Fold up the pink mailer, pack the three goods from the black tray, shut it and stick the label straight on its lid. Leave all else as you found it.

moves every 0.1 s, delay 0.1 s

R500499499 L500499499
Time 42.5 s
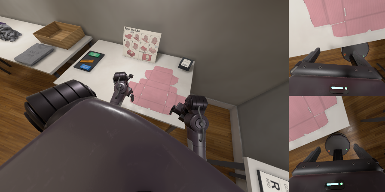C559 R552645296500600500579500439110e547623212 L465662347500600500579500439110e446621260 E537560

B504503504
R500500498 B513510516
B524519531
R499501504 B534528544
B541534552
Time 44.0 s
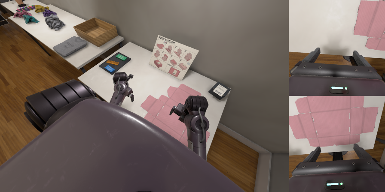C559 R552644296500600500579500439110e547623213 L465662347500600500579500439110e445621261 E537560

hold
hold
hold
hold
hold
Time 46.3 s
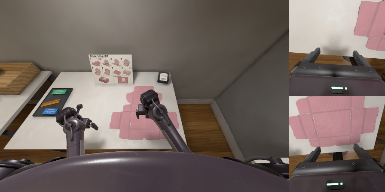C554 R505646315500600500600500499110e552624245 L405664303500600500600500498110e442623223 E500554

L510495515502507501500
L513493521503510501500
L517490528504513502500e500503515
L520487533505515503500
L522484536506518503500
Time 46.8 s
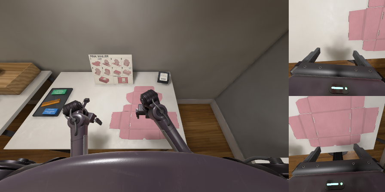C554 R505646315500600500600500499110e552624245 L412660314498600505598503481110e441624227 E500554

L521482536507522505500
L518481533507525507500e496501517
L511481527505529510500e494500513
L502482520504533514500e488499508
L490484510502537518500e482498499
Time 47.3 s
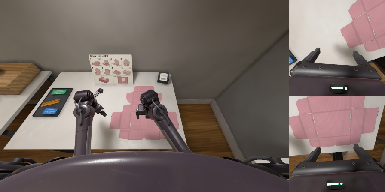C554 R504646315500600500600500499110e552624245 L419650333488597519572522434110e436624236 E500554

L481486502499541522500e478497492
L474487495496544524500e475496488
L472488491493545525500e473494484
L473487489490546527500e472491483
L477486488487549528500
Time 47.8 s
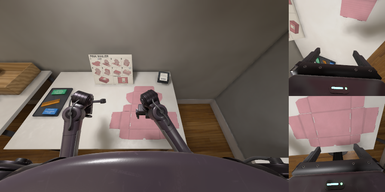C554 R505646315500600500600500499110e552624245 L406643331466589530486527405110e422621229 E500554

L482485490485552530500
L498484499485556530500
L533486519494551521500
L567490539507532500500e477493529
L584492545513514483500e492501542
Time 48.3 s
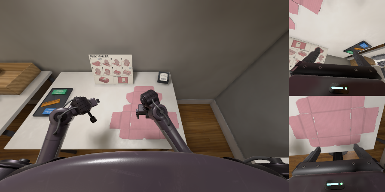C554 R505646315500600500600500499110e552624246 L412636335464579550414493450110e407614227 E500554

L588492541513505475500e497501545
L586491531510502473500e496497544
L583491521507502473500e497494543
L578493513503502475500e496490542
L572497505499501476500e496487541
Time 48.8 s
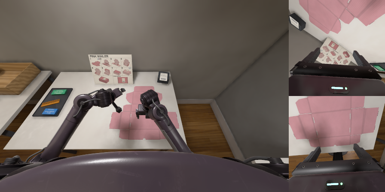C554 R505646315500600500600500500110e552624245 L460633352508575566418542462110e403611253 E500554

L564501499496500478500e494483540
L555506495493499480500e494481538
L545510491491498483500e495479535
L535514488489496485500e495477532
L524518487487494488500e495475531
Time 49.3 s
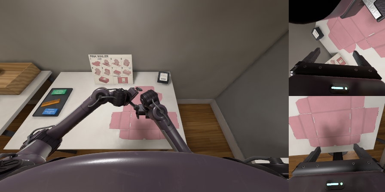C554 R505646315500600500600500499110e552624245 L487638349531577556436561452110e399601272 E500554

L514520487485492490500e495473529
L503522487485490493500e495473525
L494523488485489495500e495473521
L488523487485488497500e495472519
L486519483485487499500e496474517
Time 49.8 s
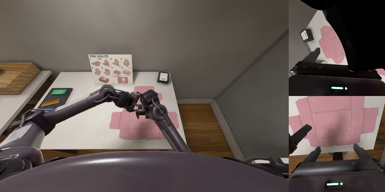C554 R505646315500600500600500499110e552624245 L488649343532585541453552429110e396589283 E500554

L486514477485488500500e498475515
L488510472485489500500e499477513
L489507468486490502500e500479512
L488505467487491504500e501482511
L486504468488491504500e501482509
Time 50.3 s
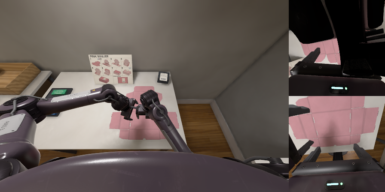C554 R505646315500600500600500499110e552624245 L481656329524594523470529409110e394576290 E500554

L484503470489490505500e501483508
L482502473490490506500e501485507
L482501476491491506500e501486506
L481501479493491506500e501486505
L482500481494492506500e502489504
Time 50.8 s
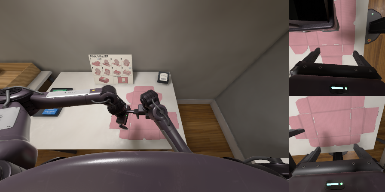C554 R505646315500600500600500499110e552624245 L471658315512599508486509401110e394567294 E500554

L484499483494493506500e501490504
L486499486495494505500e501492503
L489499489497495504500e501494502
L491499491498496504500e501495502
L494499494498497503500e501497502
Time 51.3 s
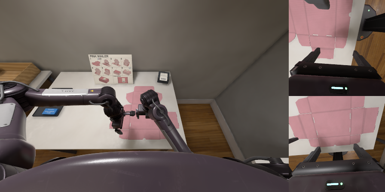C554 R505646315500600500600500499110e552624245 L462658307501600500499500400110e394561295 E500554

L497499496e501498501
hold
hold
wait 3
L502499498
hold
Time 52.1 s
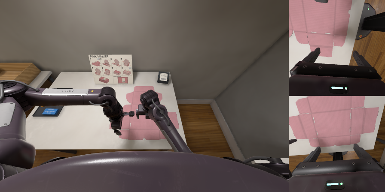C554 R505646315500600500600500499110e552624245 L461658306500600499500499400110e394561295 E500554

hold
hold
R500499500
R499497503502499500500 L501499499
R497494509506498500500
R494491515510496500500
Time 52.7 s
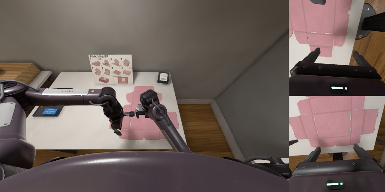C554 R504645316500600502600500501110e552624245 L461658306500600499500499400110e394561295 E500554

R491487521514495500500
R488483526518493499500
R484478529520491500500
R480474530522489501500
R476472529524487501500
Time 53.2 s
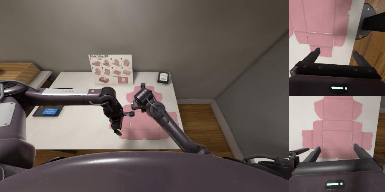C554 R495635332498593537599496515110e560622259 L461658306500600499500499400110e394561295 E500554

R473471526525485501500
R472471521525482501500
R472474515524480501500
R472479509521479501500
R475486503518478500500e527471531
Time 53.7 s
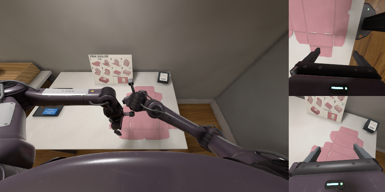C554 R480621342478568570589484544110e574610278 L461658306500600499500499400110e394561295 E500554

R481494498515477499500e529466530
R490503494511477497500e530463526
R499511491507478496500e530461520
R507521487503477493500e529459515
R517536477497475487500e525460512
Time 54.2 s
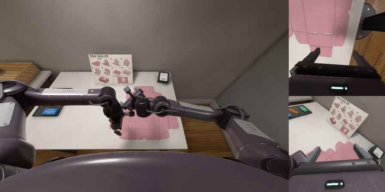C554 R475624339453558566561468572110e590588292 L461657306500600499500499400110e394561295 E500554

R528547468492474480500e519465509
R541550464488476477500e515470506
R551547464486481476500e512473505
R560540467485485476500e510476503
R564532470484489477500e509476503
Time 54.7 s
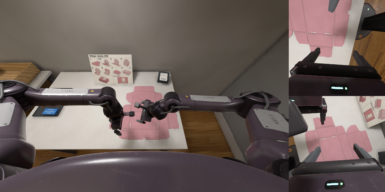C554 R499649322462587532514472595110e599572294 L461657306500600499500499400110e394561295 E500554

R564524472484492479500e508478502
R561516475486495481500e507480501
R555509478488497483500e505485500
R547504482489499485500e503488501
R537501485491500488500e502491501
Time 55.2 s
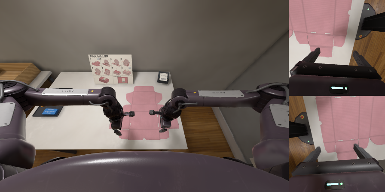C554 R530658309492600505500495600110e604562294 L461657306500600499500499400110e394561295 E500554

R527499489494500492500e501493500
R516499493497500495500
hold
hold
hold
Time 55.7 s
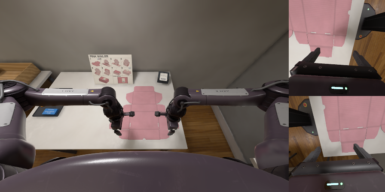C554 R538657306500600499500501600110e604560293 L461657306500600499500499400110e394561295 E500554

hold
R500499499
hold
hold
R500499498
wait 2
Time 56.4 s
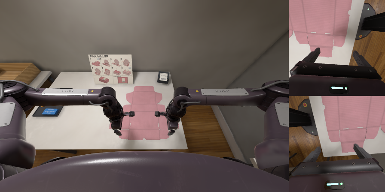C554 R538657306500600499500501600110e604560293 L461657306500600499500499400110e394561295 E500554

hold
R500502499e499503501 L500503499e501503501
R500509499e499510501 L500509499e501510501
R500516499e499517501 L500516499e501517501
R500522499e499523501 L500522499e501523500
R500527499e498526501 L500527499e501526500
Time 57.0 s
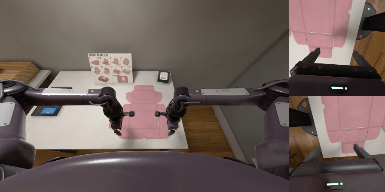C554 R538657306500600499500501600110e604560294 L461657306500600499500499400110e394560295 E500554

R500528499e498526501 L500528499e502526501
R500524499e499524501 L500524499e501524501
R500522499e499523501 L500521499e501523500
R500521499e499523501 L500521499e501522500
R500520499e499522501 L500521499e501522501
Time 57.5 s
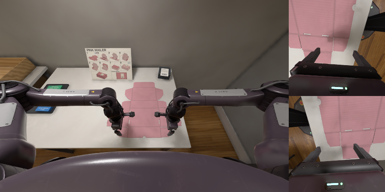C554 R538659306500600499500501600110e604562294 L461659306500600499500499400110e394563295 E500554

R500516499e500520500 L500516499e500520500
R500508499e500513500 L500508499e500512500
hold
hold
hold
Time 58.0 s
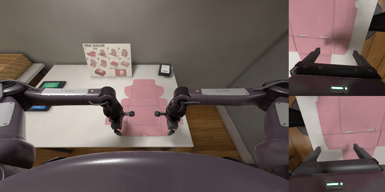C554 R538657306500600499500501600110e605560293 L461657306500600499500499400110e394560295 E500554

hold
hold
R499514498499499500500 L499513498
R498526497 L497525497500499500500
R498527498 L497527497
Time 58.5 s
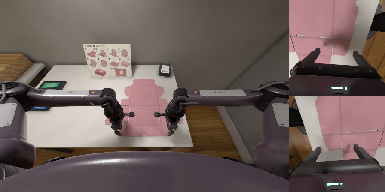C554 R537663305500600498499502600110e603563294 L460663306500600498500498400110e394563295 E500554

R499521499 L499522498
R500516499 L500516499
R501512499 L501511499
R501509499 L501509499
R500508499 L500508499
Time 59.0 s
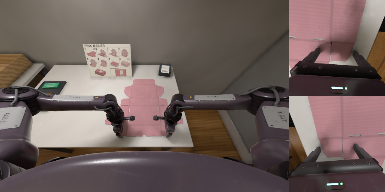C554 R537671306500600499499501600110e602568294 L460671306500600500501500400110e395568295 E500554

R500510499 L500509499
R500511499498500500494 L500510499498500500494
R500511499 L500511500
R500511500496500500494 L500511501496500500494
hold
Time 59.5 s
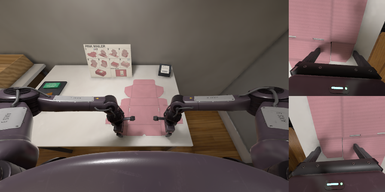C554 R537672308500600502500498600107e602568296 L460672308500600502501502400109e395568297 E500554

R500511500496500500494
L500511499496501500494
hold
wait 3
R500510500493500500500 L500509500493501500500
R500508500490500500500 L500508500490501500500
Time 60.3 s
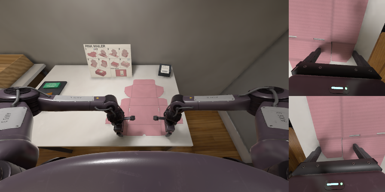C554 R537671308500600502500498600107e602568296 L460671308500600502501502400106e396568297 E500554

R500506501486500500500 L500506500486500499500
R500505501483500500500e486499511 L500504501483500499500
R500504503481500500500 L500504502482501500500
R500504504480500500500 L500503503481501500500e519500514
R500504504480500500504e479500514 L500503504480501500504e522497516
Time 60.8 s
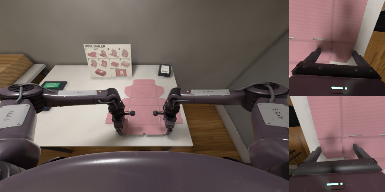C554 R537668309501598479500521598105e597566301 L460668309500598480501480402104e400567301 E500554

R500505505481500500500e475496516 L500504505480500499500e524495517
R500505506482500500504e472496517 L500505506482500499504e526495517
R500506506483500500504e470497516 L500506506483501500504e529496516
R500507507484500500504e470498514 L500506506485501500504e530498515
R500508506486500500504e470500513 L499508506486501500504e530499512
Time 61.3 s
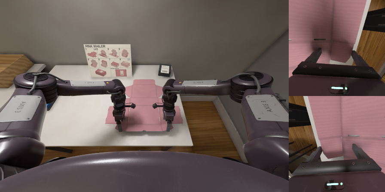C554 R537665311500589455500545589100e588562308 L460665311500589455501455411099e409562308 E500554

R501509506488500500504e471502510 L499509506488501499504e528503512
R500510506490500500504e473505508 L499510506490501500504e526504507
R500511505493500500504 L500511505493501500504e521506505
R500512503497500500515 L500512503497501500516
R501512500505500499500 L499512500505501500500
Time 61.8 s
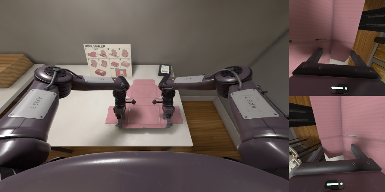C554 R537663313500580440500560580093e575560312 L460663313500580440501440420093e421560313 E500554

R501511496512500499500 L499510497512501500500
R501507495517500500500 L499507495517500500500
R501502497519500500500 L499502499519500500500
R500491510521500500500 L498490503518500500500
R500482522521500500500 L497479508517500499494
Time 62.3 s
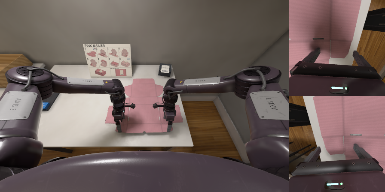C554 R537663310501593463500537593110e588557305 L460663309499593462501462407110e409557306 E500554

R500483531518500501500e508482498 L494476512514500499500
R501492538513500500500 L492481513509500500500
R501500547509500500500 L494490510
R501505551507500500500 L498498505501500500494
R501508550507500500500
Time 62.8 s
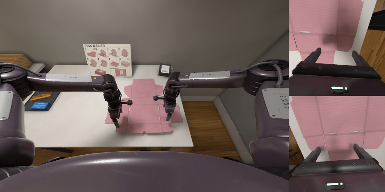C554 R538659334500600490500510600110e590551305 L457654315500598480501480402098e400549301 E500554

R501510547506500500500 L500501498500500500494
R501514544505500500500e474511511 L500500497
R500517539e470513510 L500500498500500500494
R500512524502500500500e479509506
L500501499500500500494
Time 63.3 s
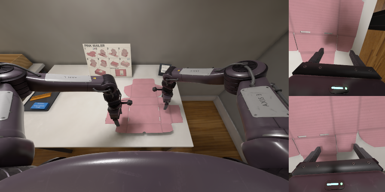C554 R538665355500600497500503600110e579554309 L457654315500598480501480402086e399549300 E500554

R500500499
L501500498500500500494
hold
L500500500500500500494
hold
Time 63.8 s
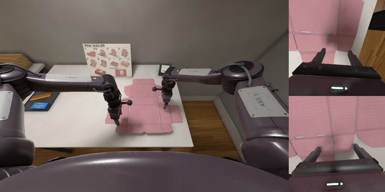C554 R538666356500600497500503600110e578555309 L457654315500598480501480402068e399549300 E500554

L500500499500500500494
hold
L500500498501500500494
hold
L500499499500500501494
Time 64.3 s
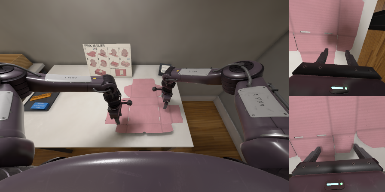C554 R538666356500600497500503600110e578555309 L457654315501598480501480402056e399549300 E500554

hold
L501500500500500500494
R500502500
R500508504500499500500 L500500498500500500494
R499513506
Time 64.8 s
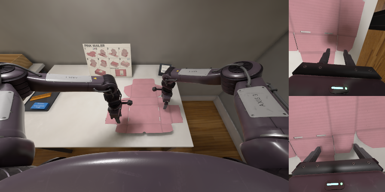C554 R538668357500600497499503600110e576556309 L457654315500598480501480402038e400549300 E500554

R499512503 L500500499500500500494
R500509500
R501508499 L501499499500500500494
R501509498
R501512498 L500500500500500500494
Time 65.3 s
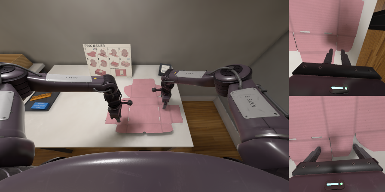C554 R538671359500600498499502600109e574559311 L457654315500598480501480402026e400550301 E500554

R501513497500500500494
R501514496 L501501501500500500494
R501514495 L501500501
L501499501500500500495
hold
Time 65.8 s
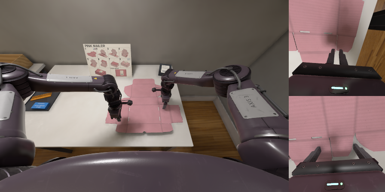C554 R538671359500600498499502600106e574560311 L457655316500598480501480402008e400550302 E500554

R501514494500500500494 L501500500500500500497
hold
R501514495500500500494
L500499500
hold
hold
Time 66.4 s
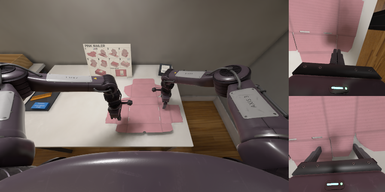C554 R538671359500600497499503600105e574560311 L457655316500598480501480402001e400550301 E500554

R501514494500500500504
hold
R501514494501500500500 L499499503501500497500
R501513494503499500500 L494496512504499488500
R501511494507499500500 L489493519507498479500
R501509494511499500500 L487491522508497476500e459500459
R501508493513499500500 L487491522508497476500e467503462
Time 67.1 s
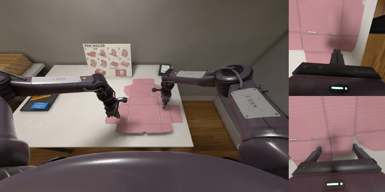C554 R538671358500600501499499600104e578558309 L454653321522597487499487401001e385550287 E500554

R501507493514499500500 L488491524508496476500e474507464
R501507492513500501500 L489492526507495476500e482509472
R501507491513500501504 L490494529507494476500e489510482
R501508491513500500500 L492496533506493477500
R501508491513500500500 L493498536505491478500
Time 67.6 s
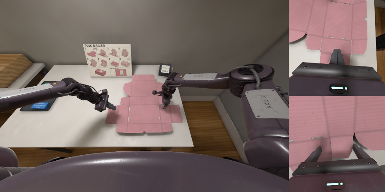C554 R538668358500598519499481598103e586556307 L448649334559580502504499400001e377553275 E500554

R502508490513500501504 L494499538505489479500
R502508490513500501500 L495500539505489479500
R502509489512500501504 L495500539504490479500
R502510489510500500504 L495500539503490479500
R501510489510500500504 L496501539503491481500
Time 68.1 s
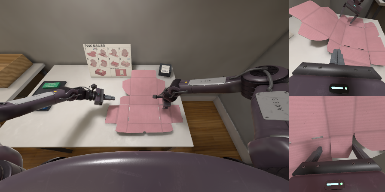C554 R538665357500591541499459591099e594555303 L443648358586546522524502403001e381568277 E500554

R501511489509499500504e508512494 L499503538503493486500
R501511489509499500504e510514493 L505504535502496490500
R501512489508499500504e507516493 L514504529500500494500
R501513489507499500504e505515494 L522503521499503498500
R501513489506499500504e503513495 L530501513500505500500
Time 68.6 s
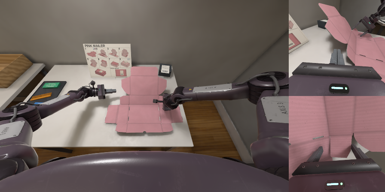C554 R538663355500582557500443582093e599559299 L445650376592527529530500405001e396582288 E500554

R501514490504499499504e501512497 L535501506500506500500
R501515491502499499504e502512497 L539500503500505500500
R501515492499498499504e500512497 L537500501500504500500
R500517495493498499500 L530500500
R500519497489498499510 L522501501500501501500
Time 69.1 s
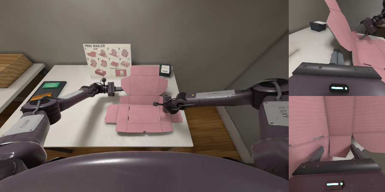C554 R538662354500578563501437578089e601562297 L462651379594527521521500402001e403583294 E500554

R500519497488498498503 L512502503500501502500
R500519497488497498512 L506503505499501503500
R499519498488497499500 L502504505499500504500
R499516497489497499512 L501505505499498504500
R500510498492498499500 L500505505499495504500
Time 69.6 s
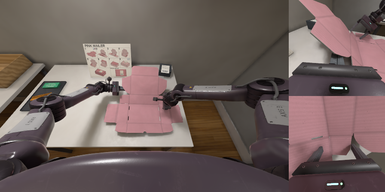C554 R538665357500590544501456590098e597562299 L468653380593531519520500402000e407582296 E500554

R500506494494498499500 L500504504499494505500
R500497493 L500503503499495504500
R496490489501503503500 L500502502499497503500
R483488478505517513496e511503492
R472491466508529520500e512512489
